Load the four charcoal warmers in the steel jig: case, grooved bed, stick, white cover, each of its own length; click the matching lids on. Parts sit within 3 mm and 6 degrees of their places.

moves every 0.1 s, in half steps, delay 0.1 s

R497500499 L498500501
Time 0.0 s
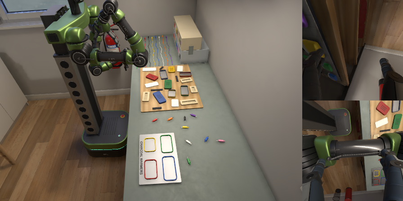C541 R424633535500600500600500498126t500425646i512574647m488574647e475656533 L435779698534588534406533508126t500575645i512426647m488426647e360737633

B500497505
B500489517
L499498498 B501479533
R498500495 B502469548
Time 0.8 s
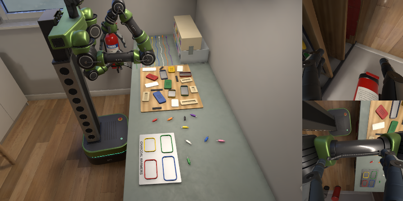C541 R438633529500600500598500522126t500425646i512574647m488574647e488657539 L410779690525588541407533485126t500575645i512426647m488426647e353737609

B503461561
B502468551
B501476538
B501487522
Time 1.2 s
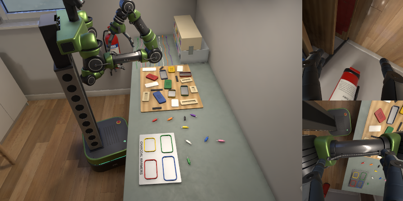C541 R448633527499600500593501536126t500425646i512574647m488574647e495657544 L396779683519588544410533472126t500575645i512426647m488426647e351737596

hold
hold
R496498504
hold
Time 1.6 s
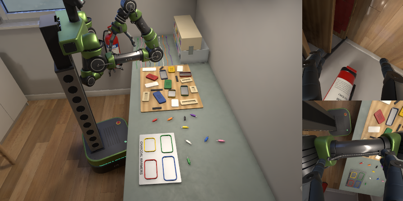C541 R449633528500600500592500538126t500425646i512574647m488574647e497656546 L394779682518588544411533470126t500575645i512426647m488426647e351737592

hold
hold
R498494498 L500494500
R496482500e500486500 L498484500e500484502
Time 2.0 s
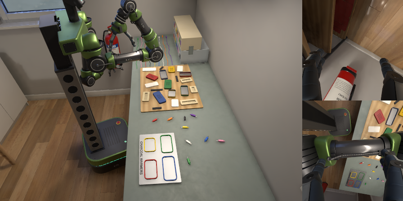C541 R450633527500600500593500538126t500425646i512574647m488574647e497656546 L394779682518588545411533470126t500575645i512426647m488426647e351737592

R496468500e500470500 L498468500e500468502
R498454500e500456500 L498452500e500452500
R498442498e500444502 L498440500e500446502
R498432498e500434502 L498432500e502444502
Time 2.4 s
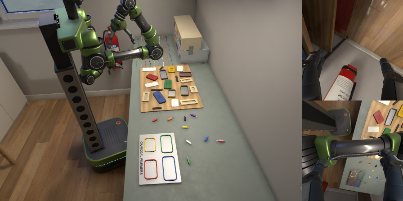C541 R450627528500600500592500538126t500425646i512574647m488574647e497650546 L394772682518588545411533470126t500575645i512426647m488426647e351731592

R498434500e500436502 L500434500e502444502
R498438500e500440500 L500438500e500444502
R498442500e500444500 L500442500e500444502
R498442498e500444500 L498442498e500444500
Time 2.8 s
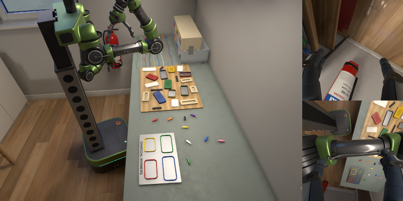C541 R450617528500600500592500538126t500425646i512574647m488574647e497642546 L394763682518588545411533470126t500575645i512426647m488426647e351724592

R496442498e500444500 L498442498e500444500
R496442498e500444500 L498442498e500444500
R496444498e500446500 L498444500e500444502
R498444500e500448500 L498446500e500444502
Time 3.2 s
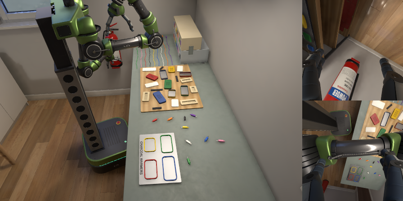C541 R450608528500600500592500538126t500425646i512574647m488574647e497632546 L394754682518588545411533470126t500575645i512426647m488426647e351715592

R498444500e500446500 L498444500e500444502
R498444500e500446500 L500444500e500444502
R498444498e500446500 L500444500e500444502
R498446498e500448500 L498444500e500444500
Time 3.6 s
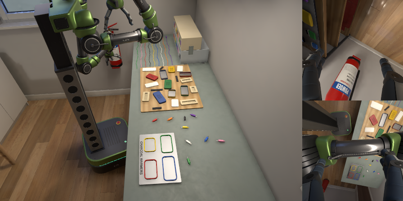C541 R450598528500600500592500538126t500425646i512574647m488574647e497621546 L394744682518588545411533470126t500575645i512426647m488426647e351704593

R498448498e500452500 L498448498e500444500
R498458498e498460500 L498458498e498444498
R496470498 L498472498e498458500
hold
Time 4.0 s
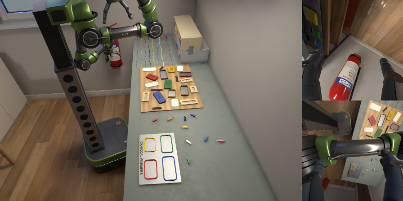C541 R450591528500600500592500538126t500425646i512574647m488574647e497615546 L394737682518588545411533470126t500575645i512426647m488426647e351697592

hold
R498496500 L498496500
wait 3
E499500
E484506
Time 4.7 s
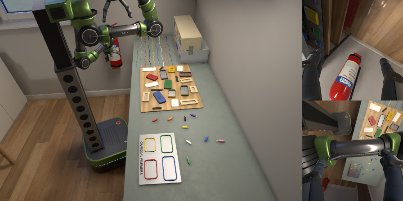C541 R450590528500600500592500538126t500425646i512574647m488574647e497613546 L394736682518588545411533470126t500575645i512426647m488426647e351694592

E459515
E436523
E431525
E447519
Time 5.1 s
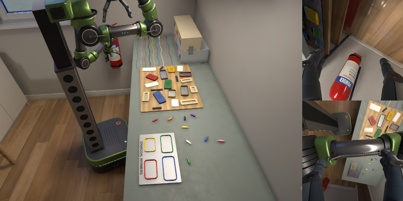C541 R450590528500600500592500538126t500425646i512574647m488574647e497613546 L394736682518588545411533470126t500575645i512426647m488426647e351694592

hold
hold
hold
hold
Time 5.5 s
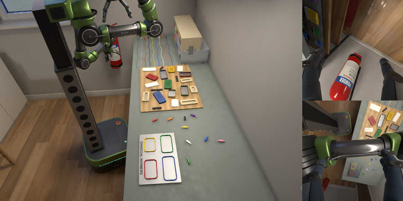C541 R450590528500600500592500538126t500425646i512574647m488574647e497613546 L394736682518588545411533470126t500575645i512426647m488426647e351694592

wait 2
R507512502495500515500t500502500i500498500m500498500
R519524506487500535500t500511500i500489500m500489500
R532546512480500563500t500512500i500488500m500488500
R542564517476498585500t500511499i500489499m500489499
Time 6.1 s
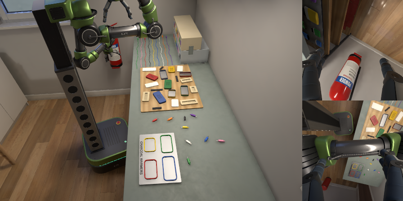C541 R451592528489599496592512538117t500432646i512566647m488566647e495625545 L394736682518588545411533470126t500575645i512426647m488426647e351694592

R544580520475496607500t500510499i500490499m500490499
R540588522477496625500t500511500i500489500m500489500
R530584525485498635500t500512500i500488500m500488500
R525576529493504639500t500512500i500488500m500488500
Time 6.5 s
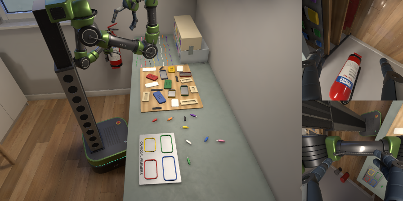C541 R456602531443580484573559535094t500444645i512555646m488555646e485652540 L394736682518588544411533470126t500575645i512426647m488426647e351694592

R527558535502514640500t500506500i500495500m500495500
R536544540507524638500t500509500i500493500m500493500
R551530547510538634500t500503500i500497500m500497500
R571522555512550632500t500510500i500492500m500492500
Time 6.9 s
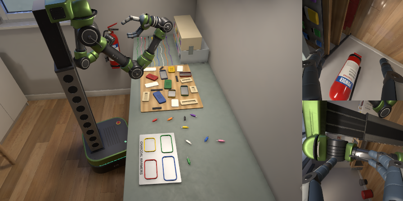C541 R461612537401507489503595532070t500456646i512543647m488543647e454685528 L394736682518588545411533470126t500575645i512426647m488426647e351694592

R595520561506562628500t500522496i500482498m500482498
R617522566500570623500t500506500i500495500m500495500
R642534568491578616500t500493500i500504500m500504500
R659548568481582611500i500509501m500509501
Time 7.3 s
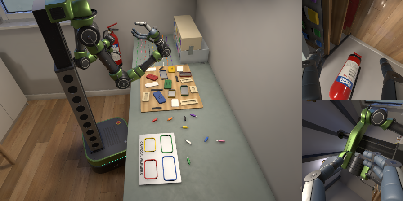C541 R474613546417447515457580542043t500471644i512532646m488532646e438693522 L394736682518588545411533470126t500575645i512426647m488426647e351694592

R668566565472580604500
R670582559463576597500
R668600552456570590500
R661614544450562584500
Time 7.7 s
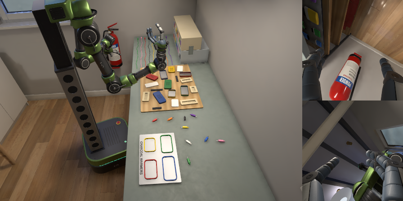C541 R505623559482417553438551559064t500459645i512540647m488540647e422697517 L394736682518588545411533470126t500575645i512426647m488426647e351694592

R652630537445554582500
R641640530443544582500
R627652522444532586500
R614662516449518593500
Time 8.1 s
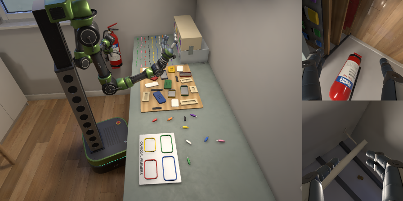C541 R532645566535441573435540564065t500459645i512540647m488540647e418698515 L394736682518588545411533470126t500575645i512426647m488426647e351694592

R597672509455508606500
R579678501457502616500
R552678485439504614500
R523676468416502603500
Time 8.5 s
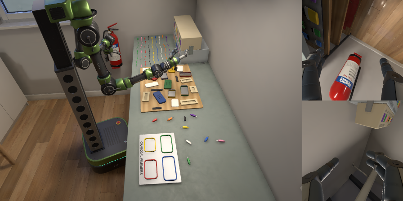C541 R547671568558482579423519561065t500459645i512540647m488540647e418697515 L394736682518588545411533470126t500575645i512426647m488426647e351694592

R490660442392496584500
R464640419378486570500
R444610393373474561500
R432582376374464556500
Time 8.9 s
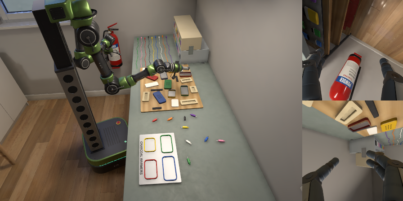C541 R548700561550551570416508554065t500459645i512540647m488540647e424697516 L394736682518588545411533470126t500575645i512426647m488426647e351694592

R424548368383458553500
R426522372396456548500
R434502390418460543500
R450490414438468533500
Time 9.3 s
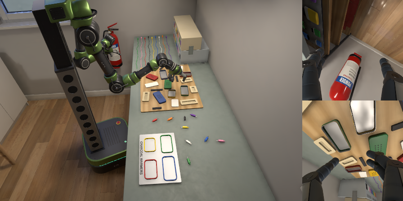C541 R537712540517595527405509528065t500459645i512540647m488540647e432695517 L394736682518588545411533470126t500575645i512426647m488426647e351694592

R468488446461480523500
hold
hold
hold
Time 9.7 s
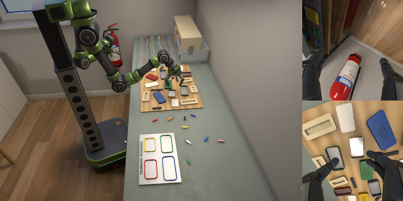C541 R530711528501600501401501513065t500459645i512540647m488540647e436694517 L394736682518588545411533470126t500575645i512426647m488426647e351694592

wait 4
R496498501
hold
hold
hold
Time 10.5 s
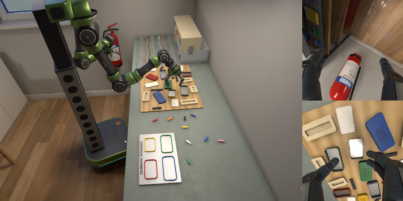C541 R530711528500600500401500513065t500459645i512540647m488540647e436694517 L394736682518588545411533470126t500575645i512426647m488426647e351694592

R491504503500498500500
R485514505
R481528507
R481544505
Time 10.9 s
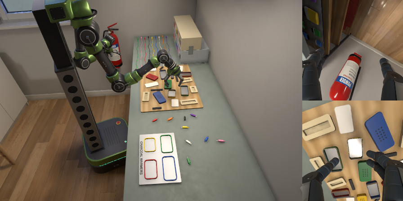C541 R528712529500600500401500512065t500459645i512540647m488540647e435694517 L394736682518588545411533470126t500575645i512426647m488426647e351694592

R484564504
R488578502
R494574502
R496560501
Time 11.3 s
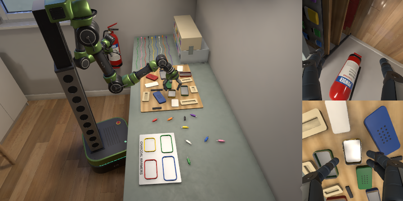C541 R526723529500600500401500512065t500459645i512540647m488540647e430696517 L394736682518588545411533470126t500575645i512426647m488426647e351694592

R497542499
R497526499
R497514499
hold
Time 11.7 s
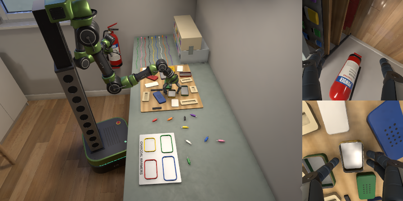C541 R526730529500600500401500512065t500459645i512540647m488540647e427696516 L394736682518588545411533470126t500575645i512426647m488426647e351694592

hold
hold
Rt500504501i500496500m500496500
Rt500505501i500495500m500495500
Rt500505500i500495500m500495500
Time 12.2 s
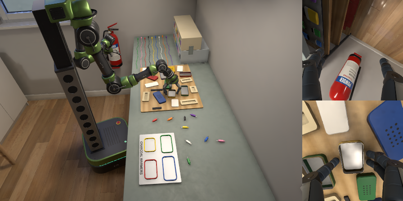C541 R526730529500600500401500512061t500460645i512539647m488539647e427696516 L394736682518588545411533470126t500575645i512426647m488426647e351694592

Rt500505500i500495500m500495500
Ri500497500m500498500
Rt500516497i500488498m500488498
Rt500528491i500479495m500479495
Rt500532488i500474493m500474493
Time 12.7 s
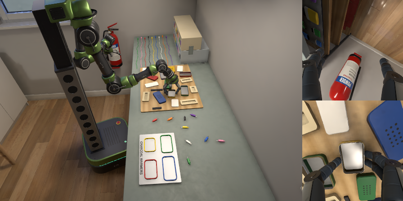C541 R526730529500600500401500512051t500466645i512534647m488534647e427696516 L394736682518588545411533470126t500575645i512426647m488426647e351694592

Rt500527491i500477494m500477494
R497498499t500523493m500478495
R497496499t500519495i500482496m500482496
R497488499t500517496i500484497m500484497
R498478501502502499500t500515497i500485497m500485497
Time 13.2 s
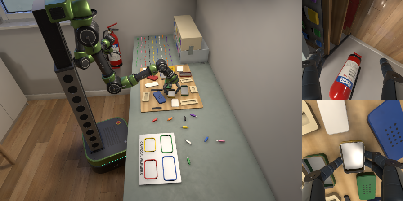C541 R526729529500600500401500512048t500468644i512534646m488534646e427696516 L394736682518588545411533470126t500575645i512426647m488426647e351694592

R500462500510512498500t500514497i500486497m500486497
R503450501521526499500t500513498
R507438502537548502500i500487498m500487498
R511432502553568504500m500488498
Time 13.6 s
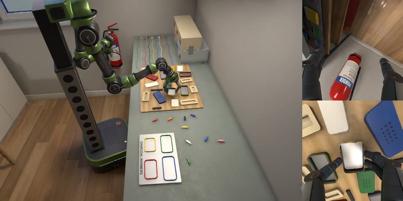C541 R526725529500600504402499517049t500468645i512533646m488533646e428696516 L394736682518588545411533470126t500575645i512426647m488426647e351694592

R518432496567590508500i500489498
R521438488576606511500t500513497m500490498
R527450475579616514500i500490498
R529464464578620516500t500512497
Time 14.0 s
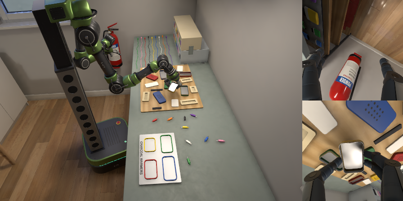C541 R529715530506593536418484556049t500467645i512533646m488533646e433695515 L394736682518588545411533470126t500575645i512426647m488426647e351694592

R534480447575624520500t500511498m500491499
R536490434571626521500i500491499
R537496414568628522500i500490498m500490498
R535502398565630521500
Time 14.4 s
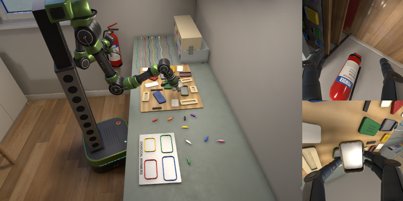C541 R535710524532574560471448580049t500467645i512533646m488533647e434695511 L394736682518588545411533470126t500575645i512426647m488426647e351694592

R531504380561632521500
R526504365558634519500
R518502349555634516500
R510500339554636514500
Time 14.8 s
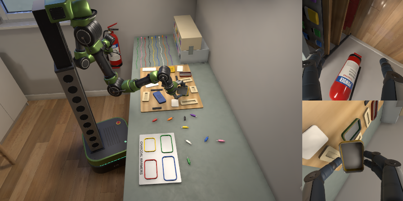C541 R542710503568559543537421549049t500467645i512533646m488533646e432695506 L394736682518588545411533470126t500575645i512426647m488426647e351694592

R496498331551634511500
R485496329550634508500
R472496329546632504500
R460492331547630500500
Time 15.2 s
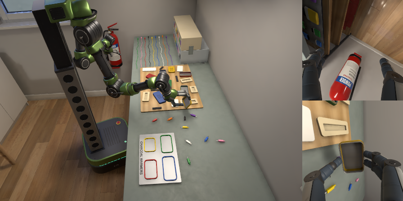C541 R543710479582557508557418496049t500467645i512533646m488533646e432695504 L394736682518588545411533470126t500575645i512426647m488426647e351694592

R444490335548630497500
R431490340549632495500
R418492349551634494500
R407494359554634491500
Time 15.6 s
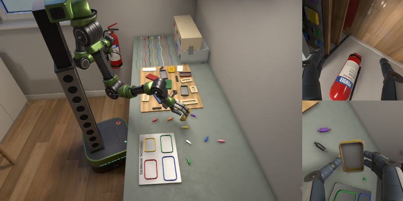C541 R536709451572560465532427440049t500467645i512533646m488533646e432694500 L394736682518588545411533470126t500575645i512426647m488426647e351694592

R398496377558634490500
R392502395562634488500
R390508419565632487500
R388518438568630488500
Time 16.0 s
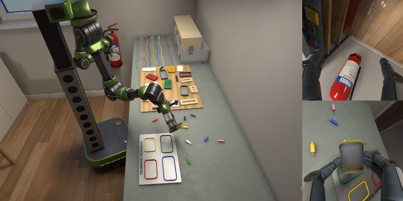C541 R520709429539573444473451417049t500467645i512533646m488533646e431693495 L394736682518588545411533470126t500575645i512426647m488426647e351694592

R392536460572626489500
R399554479577624489500
R409560497575614490500
R422554509571602491500
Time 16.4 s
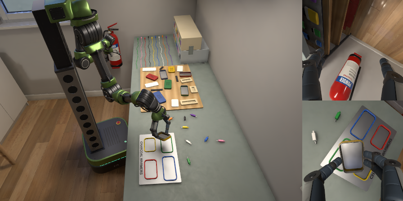C541 R502714420508591460419483444049t500467645i512533646m488533646e429693491 L394736682518588545411533470126t500575645i512426647m488426647e351694592

R442536515559582493500
R457518516547562496500
R474506511529538498500
hold
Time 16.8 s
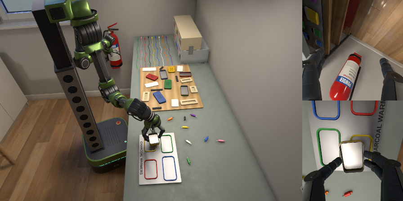C541 R491722423500600493401499488049t500467645i512533646m488533646e426694490 L394736682518588545411533470126t500575645i512426647m488426647e351694592

hold
hold
hold
R488504491501500502500
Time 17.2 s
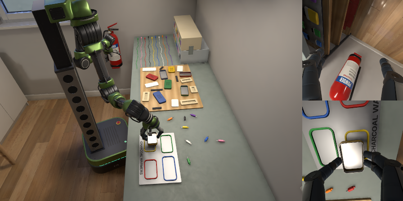C541 R490722424500600500400500496049t500467645i512533646m488533646e425694490 L394736682518588545411533470126t500575645i512426647m488426647e351694592

R479510482
R475520477501500504500
R477526478
R484526486
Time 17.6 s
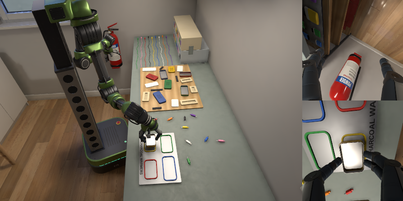C541 R487724421499600501400499496049t500467645i512533646m488533646e425693489 L394736682518588545411533470126t500575645i512426647m488426647e351694592

R491522493
R496516499
R498512501
R498508501
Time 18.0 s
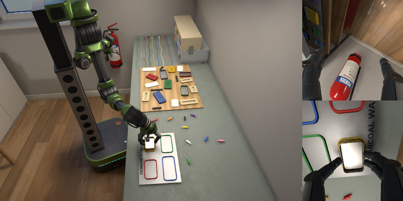C541 R486728419498600501400498496049t500467645i512533646m488533646e424693489 L394736682518588545411533470126t500575645i512426647m488426647e351694592

R498506501
hold
hold
hold
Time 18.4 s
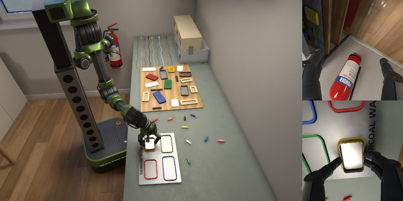C541 R486729419498600501400498496049t500467645i512533646m488533646e424694489 L394736682518588545411533470126t500575645i512426647m488426647e351694592

hold
Rt500506499i500495499m500495499
R499500503t500501500i500499500m500499500
Rt500499500i500502500m500502500
Rt500497500i500503500m500503500
R498498501t500496500i500504500m500504500
Rt500494500i500506500m500506500
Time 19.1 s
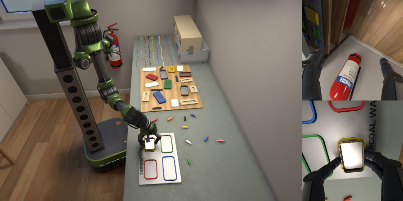C541 R486730420498600501400498496055t500463645i512536646m488536647e424694489 L394736682518588545411533470126t500575645i512426647m488426647e351694592

R498494501
R499488503i500503500
R502474512500498500500
R510460526500494500500
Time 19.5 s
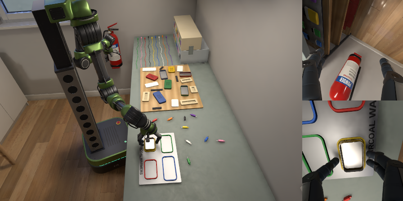C541 R486729420498600501400498496064t500459645i512540647m488540647e424694489 L394736682518588545411533470126t500575645i512426647m488426647e351694592

R522452556500486500500
R534452588500478500500
R547460619500470500500
R558470643500464500500
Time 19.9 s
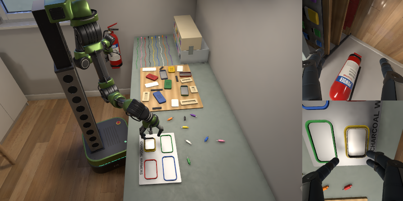C541 R491721431498600500401498486064t500459645i512540647m488540647e425694493 L394736682518588545411533470126t500575645i512426647m488426647e351694592

R563480656499460498500
R565484662501458497500
R565486662501458497500
R565488662502460499500
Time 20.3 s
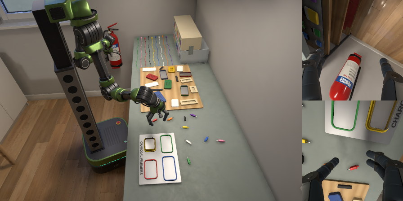C541 R500718453499600499406498467064t500459645i512540647m488540647e424696499 L394736682518588545411533470126t500575645i512426647m488426647e351694592

R566490663502460499500
R566490663502458499500
R566492663502458499500
R568492663502458499500
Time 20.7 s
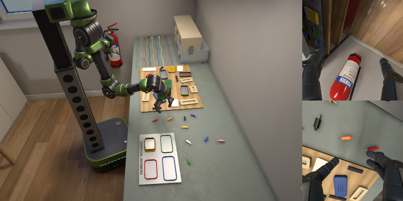C541 R511717479499600499416498446064t500459645i512540647m488540647e426696504 L394736682518588545411533470126t500575645i512426647m488426647e351694592

R568494663504458499500
R567496663504458499500
R567498663504458499500
R567500663501458497500
